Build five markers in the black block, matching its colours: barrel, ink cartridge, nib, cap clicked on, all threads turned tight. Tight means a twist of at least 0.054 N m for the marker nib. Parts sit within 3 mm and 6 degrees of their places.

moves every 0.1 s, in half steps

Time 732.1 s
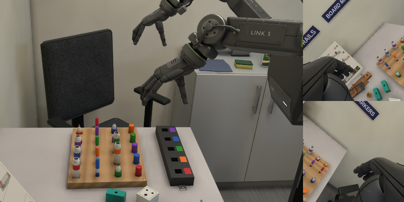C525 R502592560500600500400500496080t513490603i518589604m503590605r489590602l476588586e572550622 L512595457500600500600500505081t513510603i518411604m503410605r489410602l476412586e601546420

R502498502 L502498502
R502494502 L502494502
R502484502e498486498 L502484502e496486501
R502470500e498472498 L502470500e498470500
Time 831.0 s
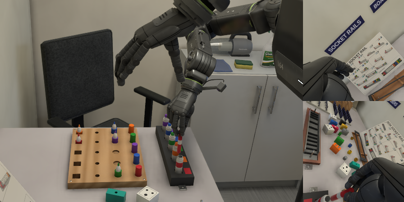C525 R529634487499600500446500416005t512530605i520546606m505549606r491534554l482533549e549579581 L501555395500600500599500513081t513510603i518411604m503410605r489410602l476412586e593506366

hold
hold
hold
R504502501503500504500
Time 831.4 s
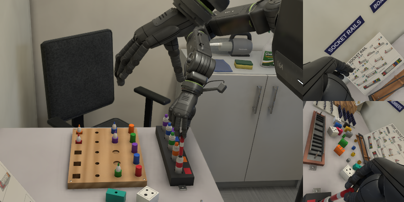C525 R530635487500600500449500414005t512530605i520546606m505549606r491534554l482533549e549579581 L501555395500600500599500513081t513510603i518411604m503410605r489410602l476412586e593506366

R506506499505500505500
R506508499505500505500
R504508501
R502510502
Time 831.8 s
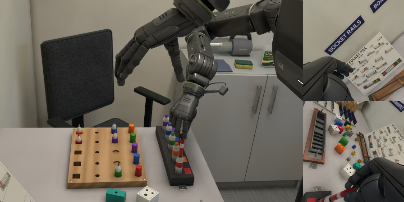C525 R530636487498600502449501414005t512530605i520546606m505549606r491534554l482533549e549580580 L501555395500600500599500513081t513510603i518411604m503410605r489410602l476412586e593506366

R502512502
R502510500
hold
hold
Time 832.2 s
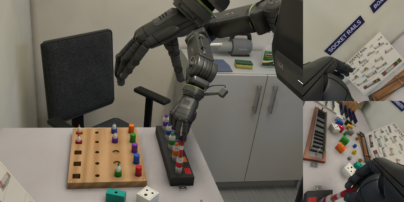C525 R530638487498600502449501414005t512530605i520546606m505549606r491534554l482533549e549581580 L501555395500600500599500513081t513510603i518411604m503410605r489410602l476412586e593506366

hold
R502522502
R502546502
R502568502
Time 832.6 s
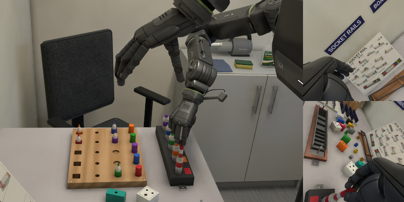C525 R530641487498600503449501414005t512530605i520546606m505549606r491534554l482533549e550583579 L501555395500600500599500513081t513510603i518411604m503410605r489410602l476412586e593506366

R502572500
R502560502
R504540501m500499499l500500499
Rt500501500i500499500m500499500l500500499
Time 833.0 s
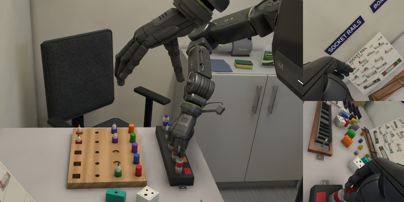C525 R530652487498600502449501414005t512530605i520546606m505549605r491534553l482533549e551588578 L501555395500600500599500513081t513510603i518411604m503410605r489410602l476412586e593506366

R502506500t500499500i500501500m500501500l500500501
Rt500498500i500502500m500502500l500500501
Rt500498500i500503500m500503500
Rt500497500i500503500m500503500
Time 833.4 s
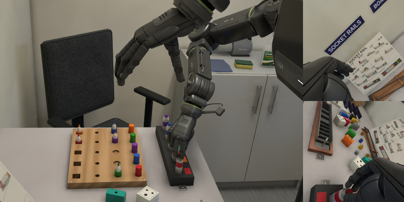C525 R530653486498600502449501414009t512528605i520549606m505551605r491534553l481533549e551588578 L501555395500600500599500513081t513510603i518411604m503410605r489410602l476412586e593506366

Rt500495500i500507500m500506500
Rm500504500r500500501
Rm500502500r500500502l501500501
hold
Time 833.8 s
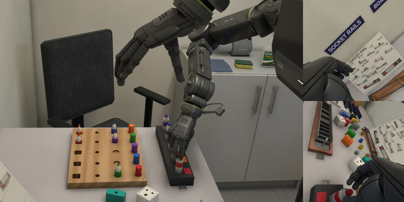C525 R530653486498600502449501414019t512523605i520555606m505555605r491534555l482533550e551588578 L501555395500600500599500513081t513510603i518411604m503410605r489410602l476412586e593506366

hold
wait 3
R488500512500512500500t501497500i500504500m500504500
R472500525500526500500t501495500m500505500
R445500546498536500500e509488517
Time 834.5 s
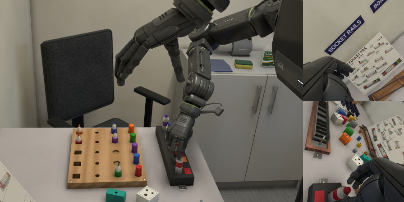C525 R529653488498600503444501417024t513521605i520558606m505558605r491534555l482533550e552588578 L501556395500600500599500513081t513510603i518411604m503410605r489410602l476412586e593506366

R423500562498538500500
R405498575498538500500
R397500583498540500500
R393498586498540502500
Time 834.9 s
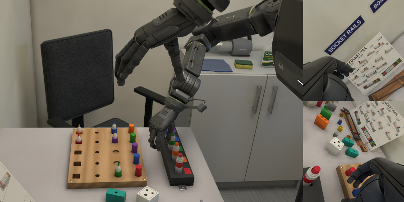C525 R514653499499600502427500432028t513518605i520559606m505560605r491534555l482533550e554584582 L501555395500600500599500513081t513510603i518411604m503410605r489410602l476412586e593506366

R395500585498540502500
R395498585500540500500
R395500585500540500500
R395504585500538500500
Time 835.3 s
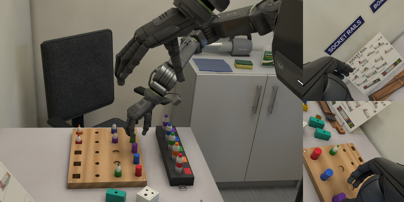C525 R495653514500600501413500451028t513518605i520559606m505560605r491534555l482533550e554582584 L501555395500600500599500513081t513510603i518411604m503410605r489410602l476412586e593506366

R398512581498538500500e481498485
R420544565498538500500e479518473
R445574544498540500500e483540460
R472582523500540502500e491552459
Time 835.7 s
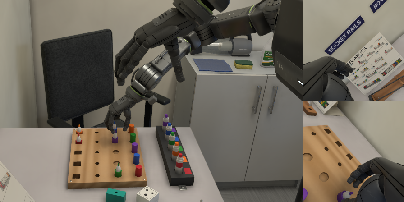C525 R480659525500600500404500472028t513518605i520559606m505560605r491534555l482533550e551584580 L501555395500600500599500513081t513510603i518411604m503410605r489410602l476412586e593506366

R490566510500538502500
R498538502500526502500
R504518499
hold
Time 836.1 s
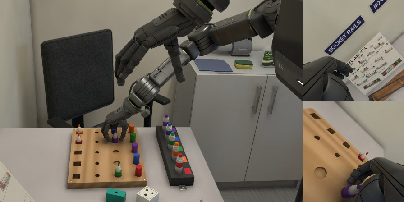C525 R478668527500600500401500489028t513518605i520559606m505560605r491534555l482533550e551590576 L501555395500600500599500513081t513510603i518411604m503410605r489410602l476412586e593506366

hold
hold
Rt500506500i500495500m500497500
Rt500507500i500494500m500495500
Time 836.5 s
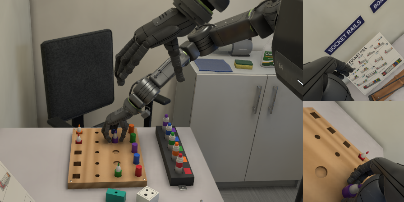C525 R478668527500600500401500489024t513521605i520557606m505559605r491534555l482533550e551590576 L501555395500600500599500513081t513510603i518411604m503410605r489410602l476412586e593506366

Rm500495500
Rt500504499i499497499m500499499
R502496502t500502499m500497499
R502484502500498500500m500498500
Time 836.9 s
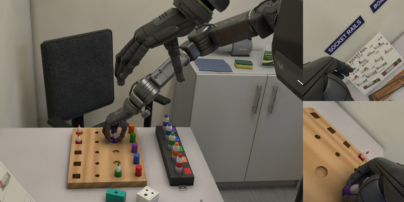C525 R478668527500600500401500489017t513525605i520553605m505555605r491534555l482533550e551590576 L501555395500600500599500513081t513510603i518411604m503410605r489410602l476412586e593506366

R507470503500494500500
R524448510500490500500t500504499i500498500m500501500
R546432520500488500500m500500499r500500498l500500498
R573432534500488500500
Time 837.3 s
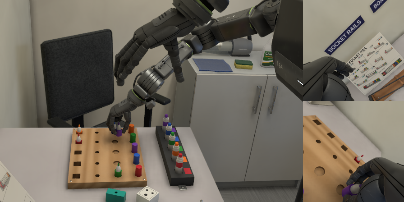C525 R481661528500600500401500485016t513526604i520553606m505555605r491534555l482533550e553586581 L500556395500600500599500513081t513510603i518411604m503410605r489410602l476412586e593506366

R593444545500486500500m500498499r500500498
R606456551500486498500r500501498l500501498
R610462552500486498500
R610462552500488498500
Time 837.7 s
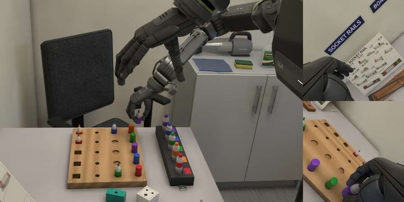C525 R499651537499600500403499476016t513526604i520553606m505555605r491534552l482534547e565576594 L501555395500600500599500513081t513510603i518411604m503410605r489410602l476412586e593506366

R612464552500488498500
R610466550500488498500
R603472545498488498500
R579486535498488498500
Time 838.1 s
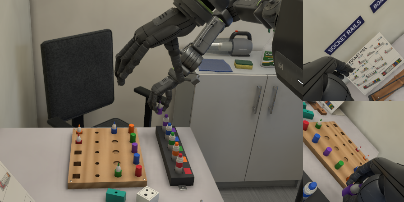C525 R517646546500600500405499470016t513526604i520553606m505555605r491534552l482534547e579563602 L501555395500600500599500513081t513510603i518411604m503410605r489410602l476412586e593506366

R553502523500488498500
R529508513
hold
R506502501500498500500
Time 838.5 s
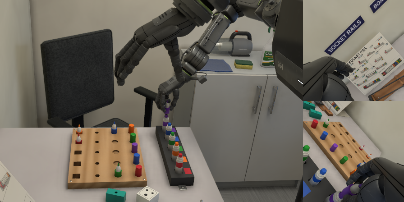C525 R522647548500600500406500465016t513526604i520553606m505555605r491534552l482534547e583559603 L500555395500600500599500513081t513510603i518411604m503410605r489410602l476412586e593506366

R504500499
hold
hold
R504504499496500503500
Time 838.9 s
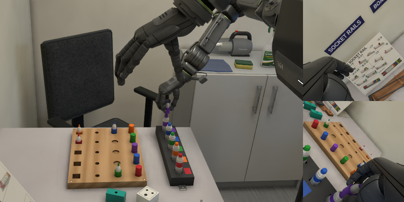C525 R522647548500600500406500465016t513526604i520553606m505555605r491534552l482534547e583559603 L501555395500600500599500513081t513510603i518411604m503410605r489410602l476412586e593506366

R504510499494500503500
R506516499494500503500
R504520499
R504518499
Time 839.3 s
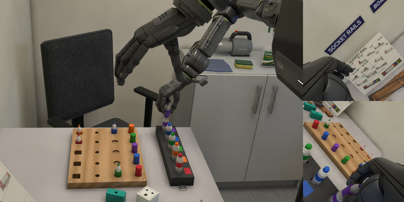C525 R522650548499600497406498465016t513526604i520553606m505555605r491534552l482534547e583560603 L501555395500600500599500513081t513510603i518411604m503410605r489410602l476412586e593506366

R502514498
hold
hold
R502500500
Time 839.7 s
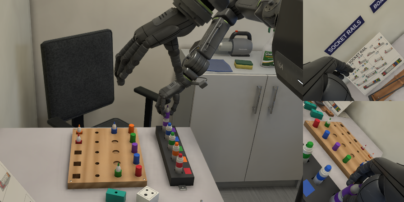C525 R522651548499600497406498465016t513526604i520553606m505555605r491534552l482534547e582561603 L501555395500600500599500513081t513510603i518411604m503410605r489410602l476412586e593506366

hold
hold
R502500500500540500500t502507498i499495498m500497499r500500499
R502500498500580500500i499496498l500500499
R499498496500610500500t500502500i500499500m500499500
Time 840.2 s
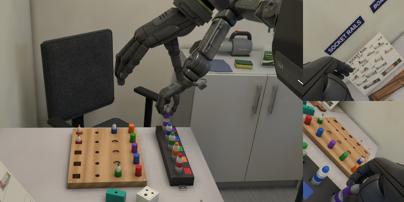C525 R522651548499600497402498483014t513526604i520552605m505555604r491534551l482534547e581563603 L501555395500600500599500513081t513510603i518411604m503410605r489410602l476412586e593506366

R499498496500610502500t500499500i500501500m500501500r500500501l500500501e460558481
R502498498500558502500t500498500i500502500m500502500r500500501l500500501
R502498500500492502500t500497500i500503500m500503500
R504498501500428500500t500497500i500504500m500503500
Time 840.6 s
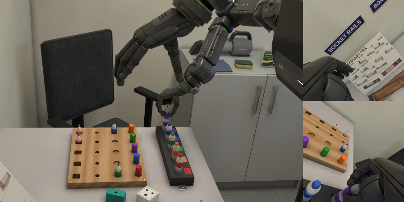C525 R522651548497600498403498525018t513525604i520554605m505556605r491534552l481534547e577569601 L500556395500600500599500513081t513510603i518411604m503410605r489410602l476412586e593506366

R507498503500396500500t500496500i500506500m500503500r500500501
R507498505500396502500t500496500m500501500r500500502l501500501
R505498503498414502500
R502498502498428500500r500500502l500500501
